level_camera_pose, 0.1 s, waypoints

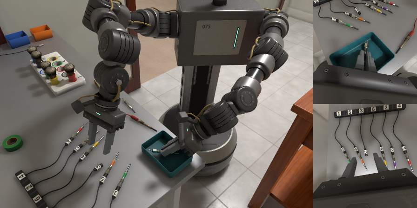R -167 549 434, -23 91 -35, -83 0 56, 50. L 26 622 468, -75 66 -6, 4 14 99, 7. Camera 645, 0 67 74, 100 0 0
R458637358477591465417500556050 L507655367425566494504514599007

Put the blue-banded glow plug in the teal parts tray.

L507655367425566494504514599026
